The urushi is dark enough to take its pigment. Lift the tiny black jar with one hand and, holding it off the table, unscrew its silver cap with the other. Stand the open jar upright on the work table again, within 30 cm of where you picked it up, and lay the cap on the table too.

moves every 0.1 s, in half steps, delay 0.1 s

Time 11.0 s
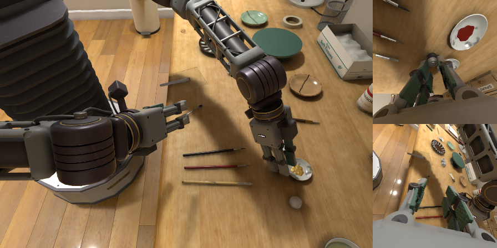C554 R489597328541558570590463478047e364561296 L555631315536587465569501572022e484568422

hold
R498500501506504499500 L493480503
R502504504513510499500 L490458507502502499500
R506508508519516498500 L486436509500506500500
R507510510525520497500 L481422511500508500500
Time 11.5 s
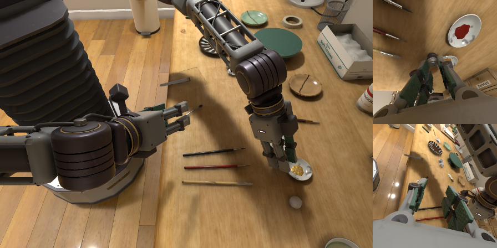C554 R490599328546552572588465470047e362565297 L554624316535587465570500571023e486566426

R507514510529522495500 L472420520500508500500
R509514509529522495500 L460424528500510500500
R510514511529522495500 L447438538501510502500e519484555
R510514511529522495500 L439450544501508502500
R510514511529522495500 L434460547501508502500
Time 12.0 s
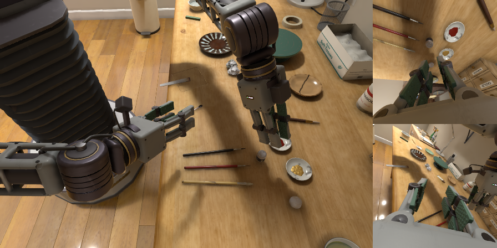C554 R493603331562531572579473444047e356577299 L543606324533586462576500565013e492562441

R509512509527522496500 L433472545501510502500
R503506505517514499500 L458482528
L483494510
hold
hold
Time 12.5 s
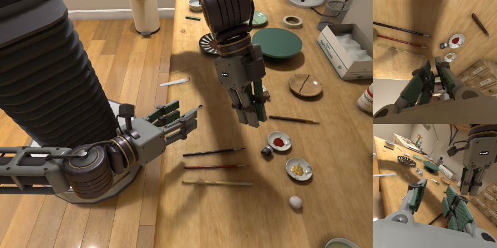C554 R495606332569521569572481434047e354583301 L534603330531587461579500562014e493562450

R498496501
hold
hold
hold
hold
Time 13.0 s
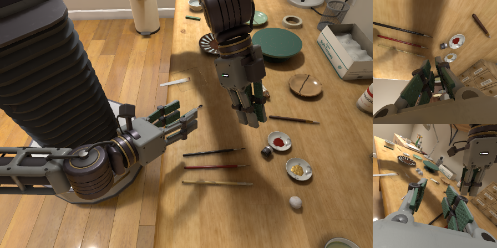C554 R495606332569521569572480434047e354583301 L534603330531587461579500562014e493562450

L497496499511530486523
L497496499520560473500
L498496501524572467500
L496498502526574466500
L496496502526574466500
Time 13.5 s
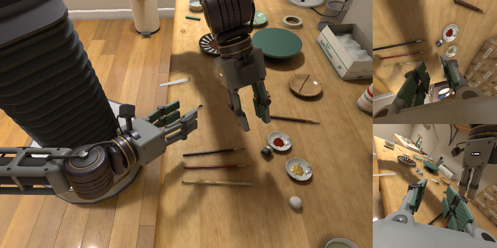C554 R495606332569521569572480434047e354583301 L534603330531587461595474516037e493560450

L498496501526574466500e504484494
L498496501524574467500
L500498500524566471500
L505514497520544486500
L513528494517524499500
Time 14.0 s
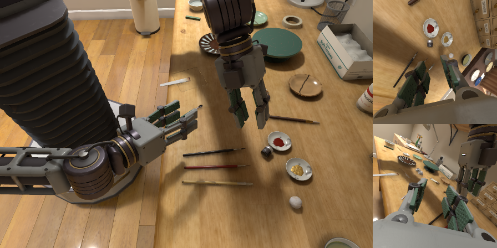C554 R495605332569521569572480434047e354583301 L535604330529588462577455455037e494556449

L518542492518518505500
L522546490521520508500
L524548491521522508500
R496496500 L524548491521520508500
L523546492520520506500
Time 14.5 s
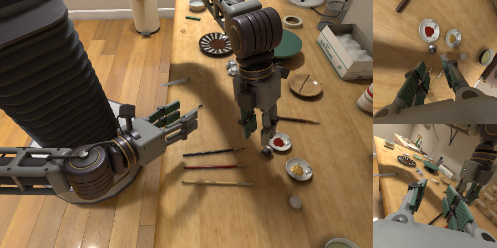C554 R495606332569521569572480434047e354583301 L542618327517595475569471434037e491558434

L520542491520518504500
L517534494517516503500
L511524495512512503500
L504510500
L498500501
